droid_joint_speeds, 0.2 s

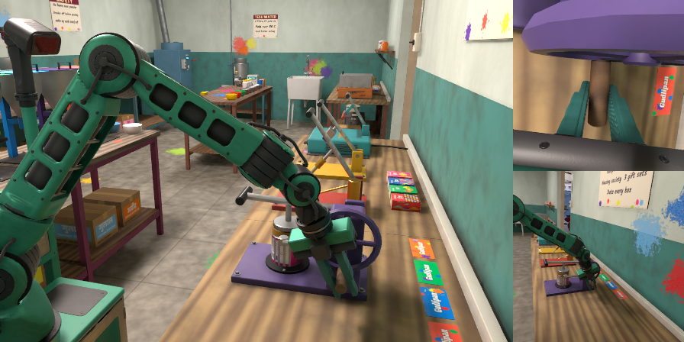R joints -33 28 -24 102 -18 25 -62, 918 168 79, 37 20 -91, 93 -8 36, 26. Camera 921 -630 587, -23 93 -29, 97 25 0

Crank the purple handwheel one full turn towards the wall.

[-0.07, -0.11, -0.01, 0.16, 0.06, -0.03, -0.03, 0.82]
